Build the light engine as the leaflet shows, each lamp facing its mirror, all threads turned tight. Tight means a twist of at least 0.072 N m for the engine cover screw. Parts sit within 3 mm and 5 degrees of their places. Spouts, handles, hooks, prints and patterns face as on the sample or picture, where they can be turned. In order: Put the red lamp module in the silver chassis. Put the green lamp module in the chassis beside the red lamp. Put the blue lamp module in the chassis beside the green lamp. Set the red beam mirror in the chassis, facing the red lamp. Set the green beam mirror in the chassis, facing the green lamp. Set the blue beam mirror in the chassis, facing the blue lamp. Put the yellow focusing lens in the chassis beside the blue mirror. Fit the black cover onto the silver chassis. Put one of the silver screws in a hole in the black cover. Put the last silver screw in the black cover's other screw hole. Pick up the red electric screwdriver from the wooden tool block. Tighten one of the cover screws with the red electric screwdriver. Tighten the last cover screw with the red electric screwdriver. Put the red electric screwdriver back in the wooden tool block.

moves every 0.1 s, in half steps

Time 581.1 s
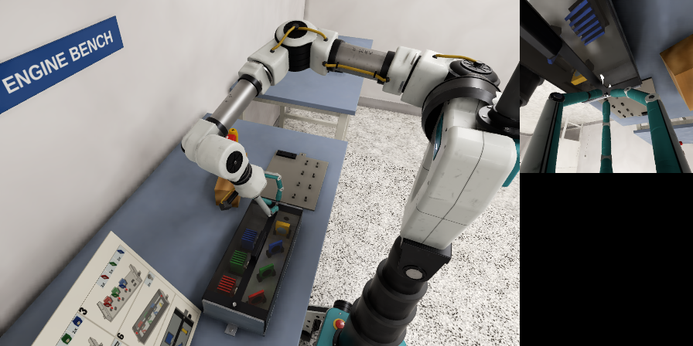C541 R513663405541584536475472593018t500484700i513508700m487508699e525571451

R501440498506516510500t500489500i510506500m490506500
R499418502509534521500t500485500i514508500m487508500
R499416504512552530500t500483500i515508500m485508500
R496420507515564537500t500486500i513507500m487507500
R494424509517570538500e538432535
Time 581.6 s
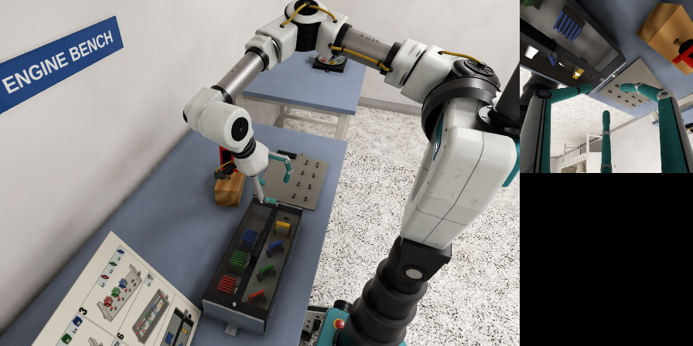C541 R512648406535588531510464593064t500461700i533519700m467519699e529561456

R491428510517572538500
R488430513515574537500i501501500m499501500
R483432516511576536500
R480436521509578534500
R474440526508578533500
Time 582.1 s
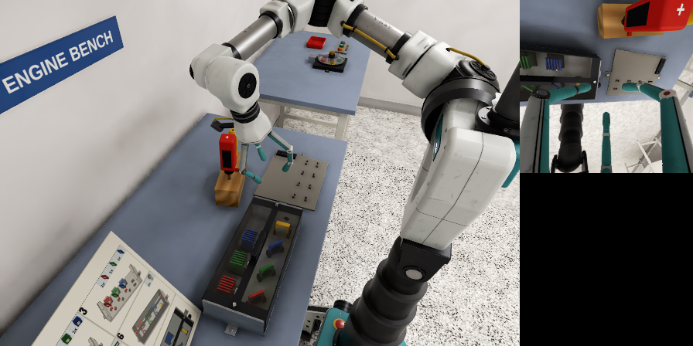C541 R508634409525594522566466567068t500460700i535520700m465520699e539548463

R469446529508578531500
R464452534506578531500e547464532
R459460536503580528500e546468529
R456466540501580527500e543478531
R455474542499580525500e540486529
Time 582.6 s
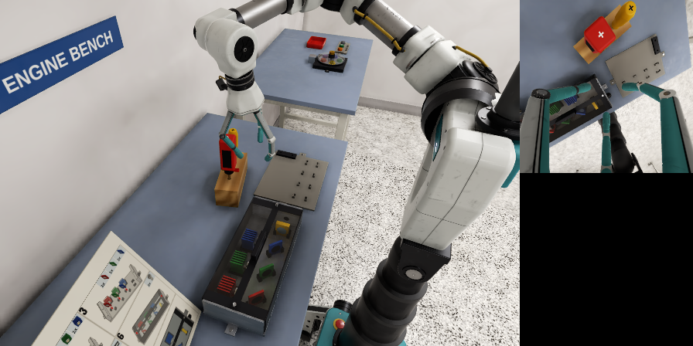C541 R499626417515598513597483517068t500460700i535520700m465520699e548541470

R453480543498580524500
R453484543498580522500
R453486543494580521500
R453488543495578519500
R451490545493570517500
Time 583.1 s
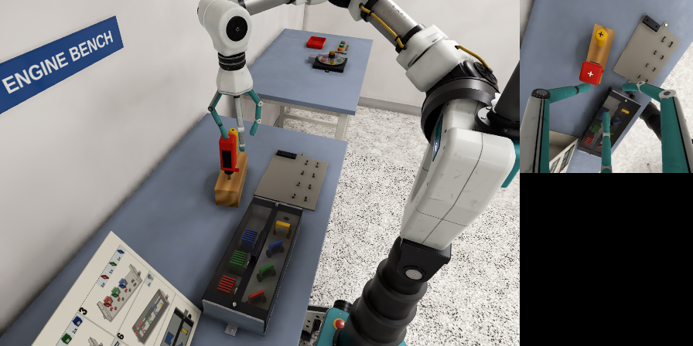C541 R489623425505600504594497466068t500460700i535520700m465520699e555540476

R451492545494560513500
R455498537495542509500
R463506529496524505500
R477506516
R490504508
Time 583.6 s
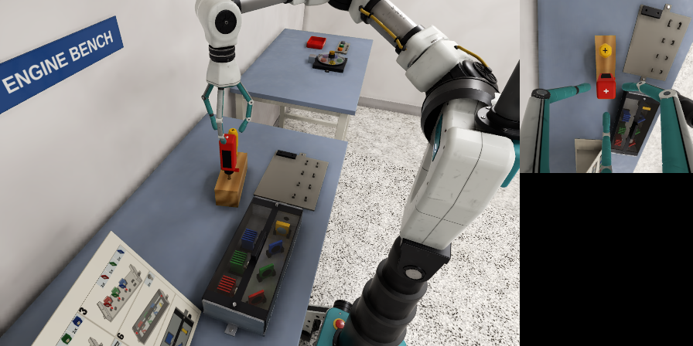C541 R480624433500600500580500440068t500460700i535520700m465520699e557542478

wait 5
R501496496
hold
hold
R504514495
R504530493
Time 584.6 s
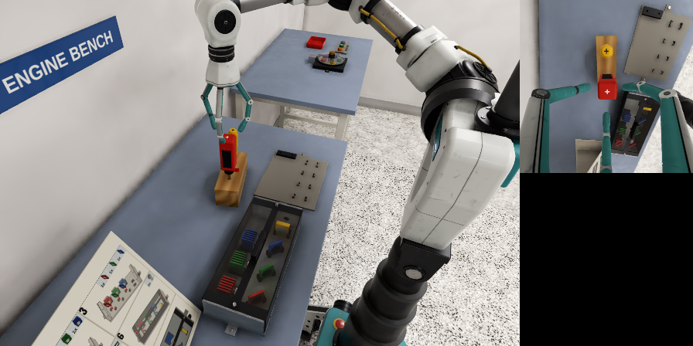C541 R480624433499600500580501440068t500460700i535520700m465520699e556542478

R504544493500498500500e496516505
R502548494
R501550496501498502500
R501550496
R502550499
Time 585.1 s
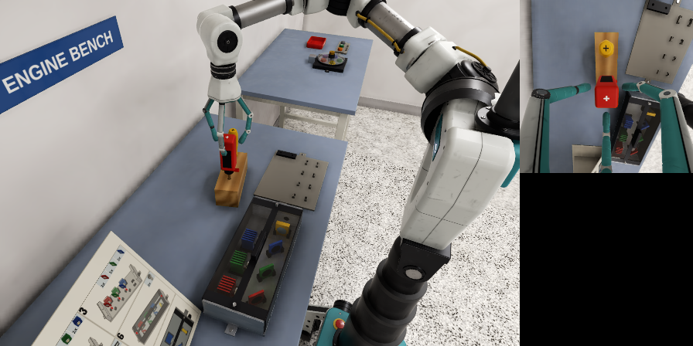C541 R480634433499600501580501441068t500460700i535520700m465520699e555546478

R503550497500500500500
R502550499
R501548496
R501544496
R501538496
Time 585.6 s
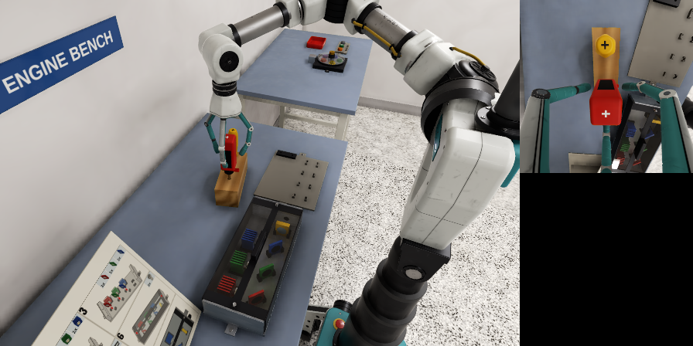C541 R480645433499600500580501441068t500460700i535520700m465520699e553551479

R501524498
hold
hold
hold
Rt500503500i497499500m502499500
Rt500509500i493496500m507496500
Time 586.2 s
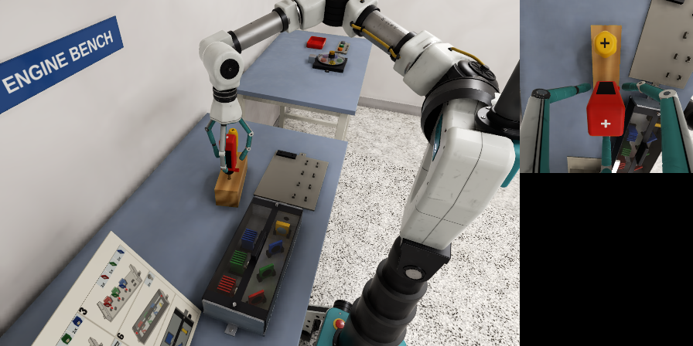C541 R480648433499600500580501441067t500460700i535520700m465520699e553552479

Rt500512500i490494500m510494500
Rt500512500i490494500m510494500
Rt500505499i494496499m506497499
Rt500517495i479487493m520489494
Rt500531488i461476482m536479483
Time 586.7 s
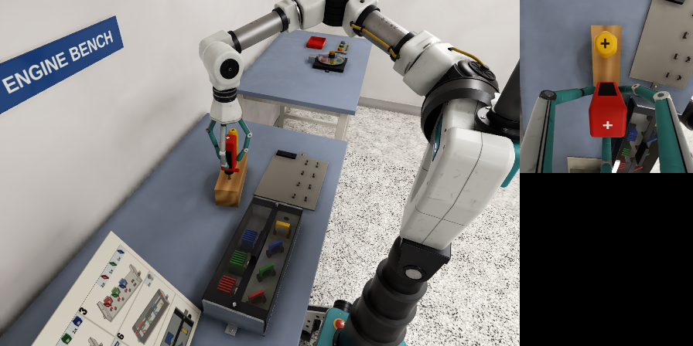C541 R480648433499600500580501441040t500472699i524516699m480512698e553552479

Rt500540483i451468473m542475477
Ri454467474m540477478
Rt500537485i455465474m540478479
Ri456464474
hold
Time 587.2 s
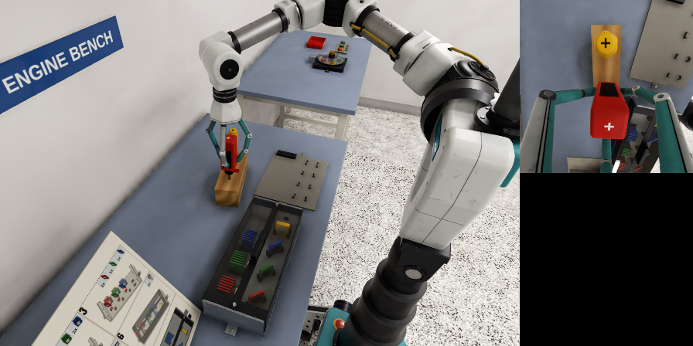C541 R480649433499600500580501441036t500475697i522518698m483510697e553553479

hold
Ri456463474m540479479
hold
R503492497
Ri456462474
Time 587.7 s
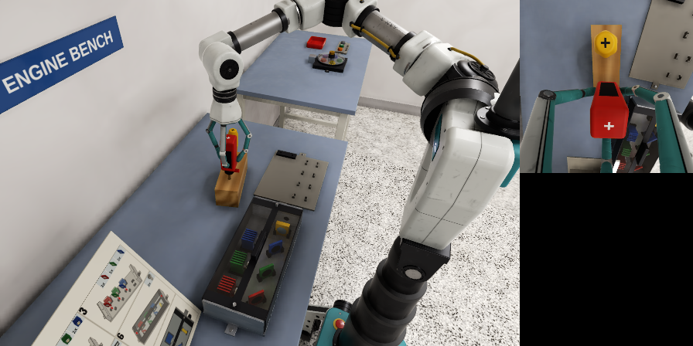C541 R480649433499600500580501441036t500475698i522517699m483510697e553552479

hold
hold
Ri456462473m538480480
hold
hold
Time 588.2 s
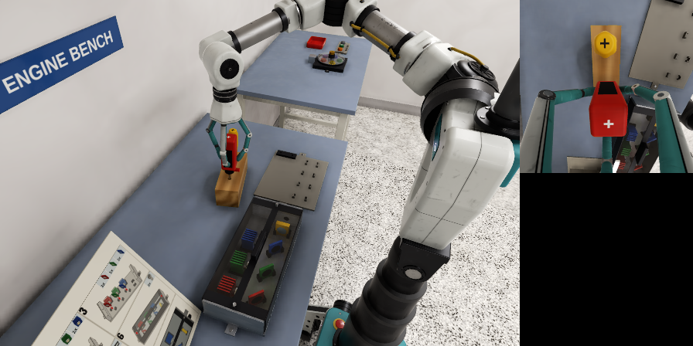C541 R480648433499600500580501441036t500474698i524515699m485510696e553552479

R501468498
R501436498i455464474m535480481
R501398496e519454497
R509378490m533479482
R536390468
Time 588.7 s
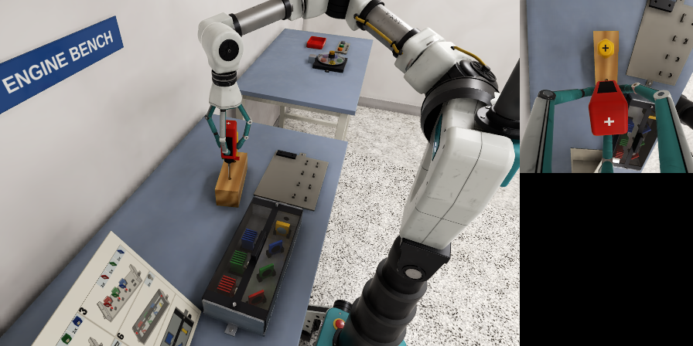C541 R480635433499600500580501440036t500474698i526514699m487511696e555546479

R569418444
R599454426501500498500t500539485i453465473m532479483
R610474416e534468505
R612488415e528472504
R610494416499500498500e523474500
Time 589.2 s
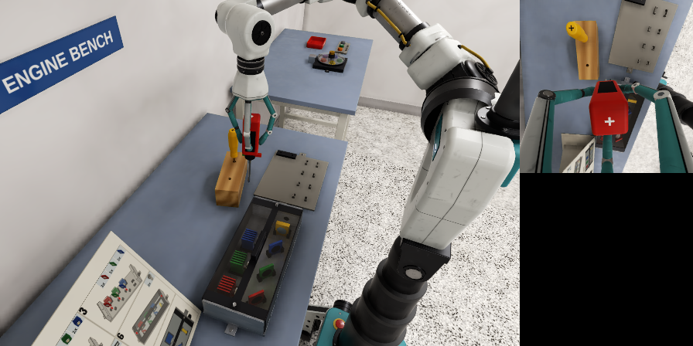C541 R498625419499600501580502440036t500474698i526514699m487511696e562537479

R600498424t501538486m531479484
R584504436
R561512452
R540518467t501538485i452465472m530479484
R521516483501500498500
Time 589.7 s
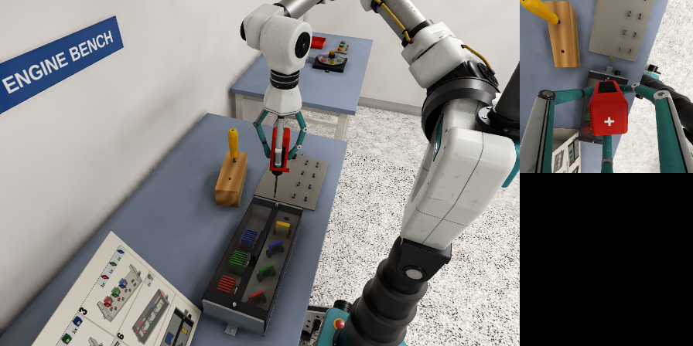C541 R515626406499600500580501441036t500474698i526514699m486510696e563534478

hold
hold
Rt501538485i451465471m529479485
R501496496
hold
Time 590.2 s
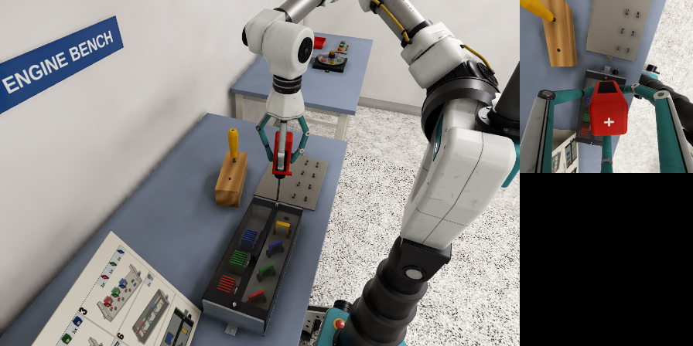C541 R516628406500600500580500440035t500473698i525514699m486510696e562534478

Rt501539485i451464470
Rt501539485m529480486
R501498496
Rt501538486i451464471m528480486
hold
R501498496t501539485
Rt501539485i451463470
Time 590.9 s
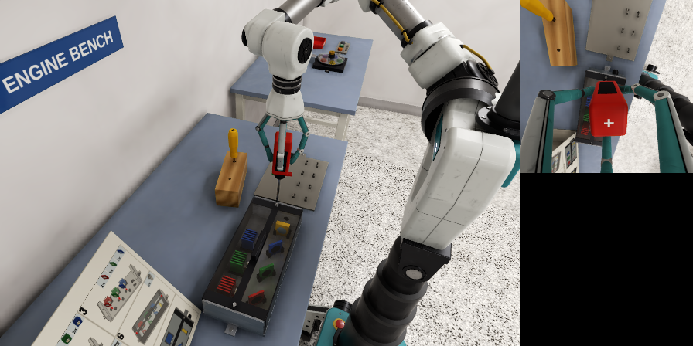C541 R516628405500600500580500440036t500473698i524514698m485510696e562534478

hold
Rt501538485m528481486
R501498496t501538486
R499502496501500498500t501538486m527481487
R497508495501500496500t501539485i452463470
R497510495503500497500t501539485
R497510495503500497500t501538485
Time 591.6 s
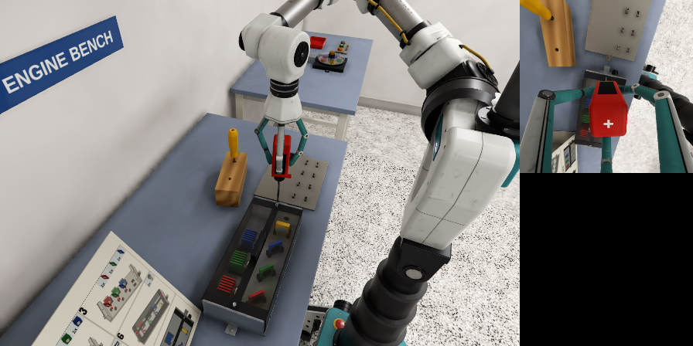C541 R515630405502600501580499441036t500473698i524514698m485510696e561535477

R499508496t501538486i453463471m526481487
R501510496t501538486
R501510498t501538486
R502510499t501538486i452462470m526482488
R501496496t501538486
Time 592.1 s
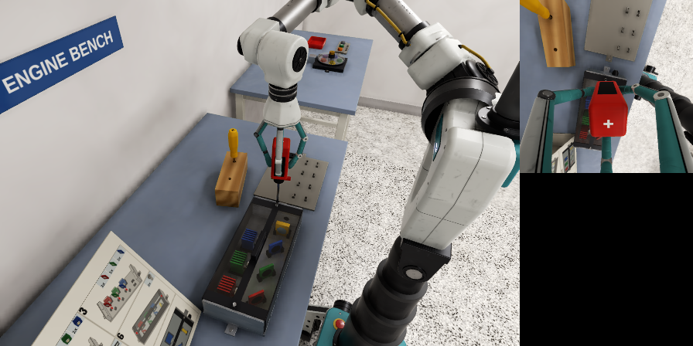C541 R515632405502600501580499440036t500473698i524514698m485509696e559536476

Rt501538486i453463471
R501496498t501538486m525482488
Rt501538486i453462471
Rt501538485i453462470
Rt501538486m525483489
Rt501538486
R501498496t501538486
R501500496t501538486
R503502497t501538486i454461471
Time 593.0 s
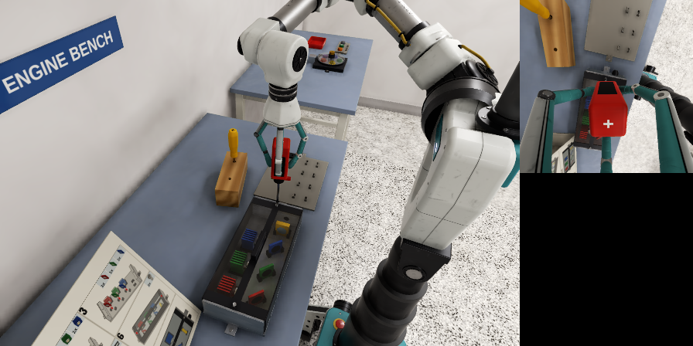C541 R515632405502600501580499440036t500473698i524514698m484509696e559536476

R502504499t501538486
R502506499t501538486m524483489
R501506498t501538486i455461471
Rt501538486m524484489
R501508498t501538486
R501508498500502500500t501538486i456461472
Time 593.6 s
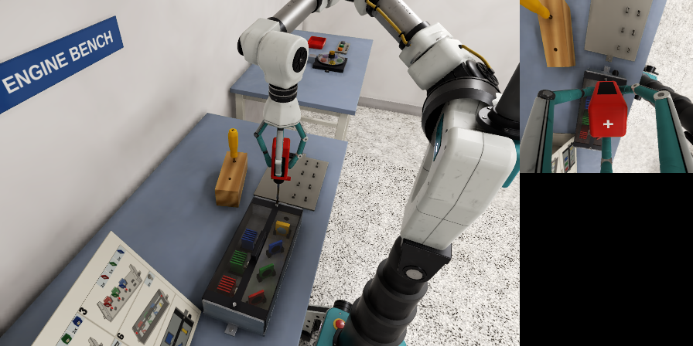C541 R515632405502600501580499440036t500473698i524514698m485509696e559536476

Rt501538486
Rt501538486
Rt501538486m523484490
Rt501538486
Rt501538486
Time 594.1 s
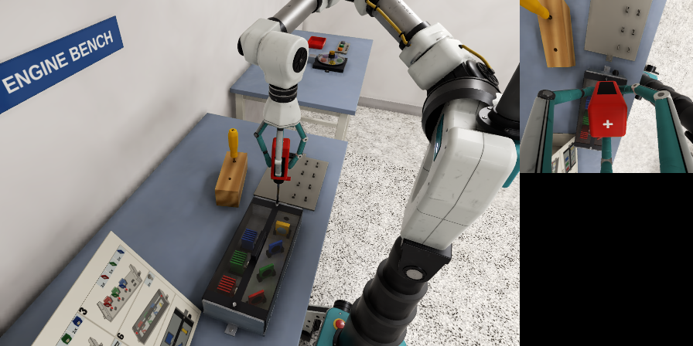C541 R515632405502600501580499440036t500473698i525514698m485509696e559536476

Rt501538486
Rt501538486
R502506499501502498500t501538486
Rt501538486
Rt501538486
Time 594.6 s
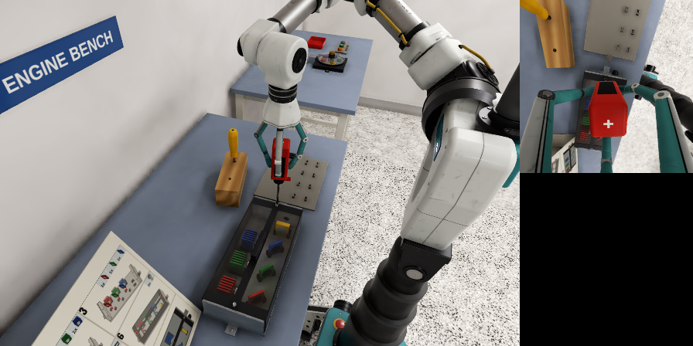C541 R515633405502600501579499439036t500473698i525514698m485509696e559536476

Rt501538486
Rt501538486
Rt501538486
Rt501538486
R503504497500502500500t501538486
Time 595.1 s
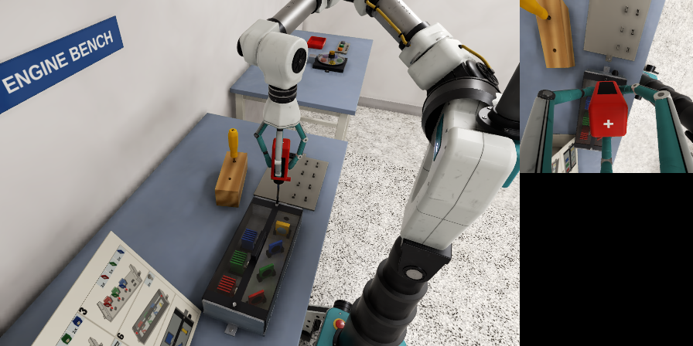C541 R515633405502600501579499439036t500473698i525514698m485509696e559536476

Rt501538486
Rt501538486
Rt501538486
R501504498t501538486
Rt501538486
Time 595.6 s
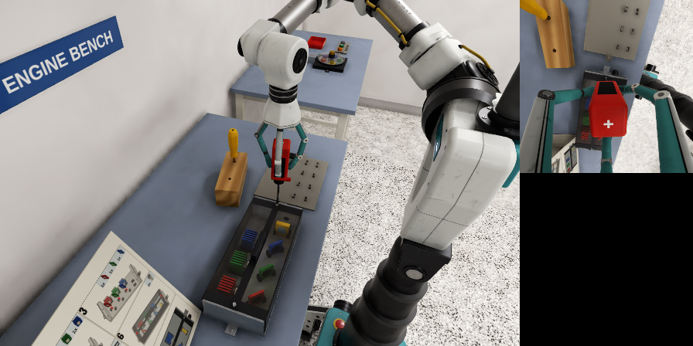C541 R515633405502600501579499439036t500473698i525514698m485509696e559536476

Rt501538486
R502504499t501538486
Rt501538486
Rt501538486
R502504499500502500500t501538486
